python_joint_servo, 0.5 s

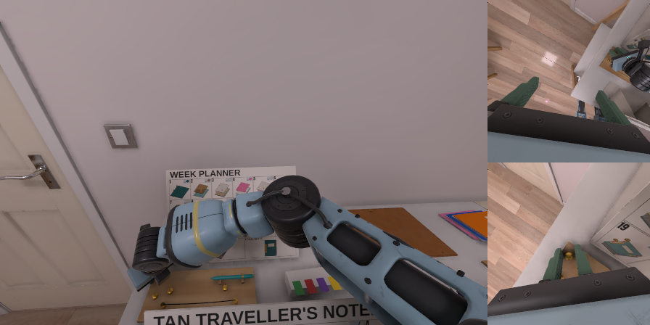R joints 112 -7 -115 69 78 -51 55, 549 124 23, 32 20 -93, 52 -86 -1, 24. L joints 1 134 32 102 129 -83 31, 450 345 350, 0 0 -100, 0 -100 0, 110. Torso joints 430. Base. Camera 187 -28 566, 83 -27 -49, -31 -95 0
right.servo_j([1.953, -0.127, -2.015, 1.208, 1.354, -0.887, 0.957])
right.gripper.move(0.024)
left.servo_j([0.018, 2.332, 0.555, 1.783, 2.249, -1.454, 0.537])
left.gripper.move(0.110)
torso.move(0.430)
base.move(0.000, 0.000, 0.000)

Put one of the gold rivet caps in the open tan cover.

right.servo_j([1.964, -0.121, -2.011, 1.231, 1.353, -0.900, 0.969])
left.servo_j([0.021, 2.331, 0.555, 1.785, 2.250, -1.456, 0.538])
